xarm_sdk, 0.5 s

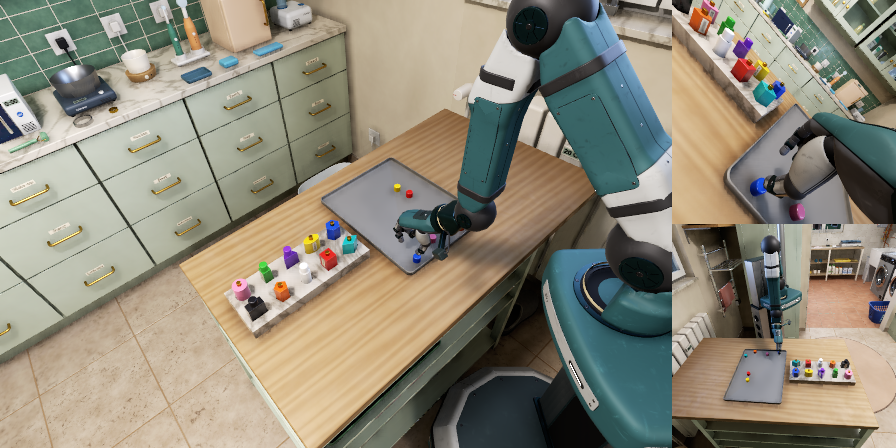R 352 -303 811, 6 -12 -99, 74 -66 12, 23, tips 15 21 124, 15 73 125, 6 43 74. Base. Camera 438 335 1550, 9 -69 -72, -100 -4 -9
arm.set_servo_cartesian([352.1, -302.7, 811.4, 172.9, 2.6, 47.9])
arm.set_gripper_position(200)
arm.move_thumb(15.2, 20.6, 124.3)
arm.move_index(15.0, 73.0, 125.4)
arm.move_middle(6.0, 43.4, 74.1)
base.move(0.0, 0.0, 0.0)

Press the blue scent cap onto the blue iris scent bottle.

arm.set_servo_cartesian([351.5, -303.6, 798.3, 173.2, 2.6, 47.7])
arm.set_gripper_position(203)
arm.move_thumb(15.2, 20.7, 124.3)
arm.move_index(14.8, 72.6, 125.3)
arm.move_middle(5.7, 43.9, 74.1)
base.move(0.1, 0.0, 0.0)
